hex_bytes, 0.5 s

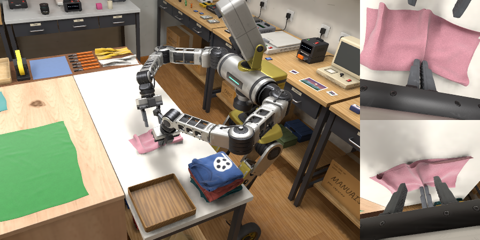R -77 848 1148, 23 86 -46, 90 0 44, 56. L -34 887 1060, -19 90 38, 90 1 44, 4. Base. Camera 1767, 3 58 81, 100 -5 0

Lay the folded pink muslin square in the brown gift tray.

8008008008008008007EB8BD7FB6647E5A077F0FFF800800800
